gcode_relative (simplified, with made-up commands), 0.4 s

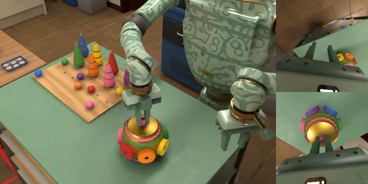R 572 21 1010, 5 10 -99, -90 44 0, 17. L 501 296 1057, 1 0 -100, 81 -59 1, 40. Base. Camera 1050 468 1700, -54 -53 -65, -69 72 -2

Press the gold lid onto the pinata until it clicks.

T1 G91 G1 X0.1 Y-0.3 Z-2.7 A0.0 B0.0 C0.0 S31.7
